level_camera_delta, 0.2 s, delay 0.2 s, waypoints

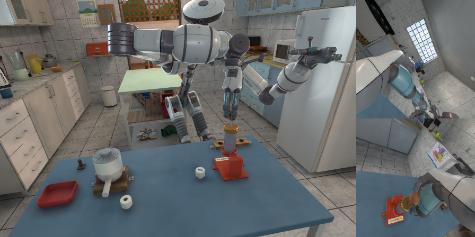R 198 313 694, 0 100 0, -42 0 -91, 52, tips 22 23 153, 34 95 155, 9 95 155. L 531 126 816, -86 -17 -49, -50 8 86, 119, tips 21 14 152, 30 -130 154, 6 -130 154. Camera 1388, -2 44 90, 100 5 0

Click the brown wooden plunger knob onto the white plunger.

R492459505500500500532t499482500i500517500m500517500 L500500500501500500500t500500500i500500500
